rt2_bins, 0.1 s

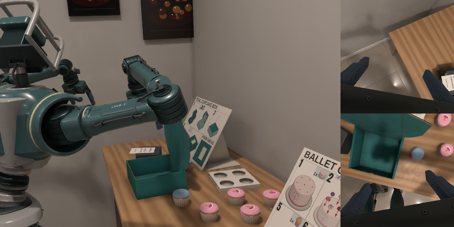R 355 -221 291, 21 -1 -98, 0 -100 1, 110. L 420 363 297, 43 19 -88, 42 -91 1, 110. Base. Camera -318 -1061 557, 67 71 -21, 72 -69 -5

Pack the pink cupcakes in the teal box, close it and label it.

0 128 128 128 128 128 128 0 128 128 128 128 128 128 0 131 129 131
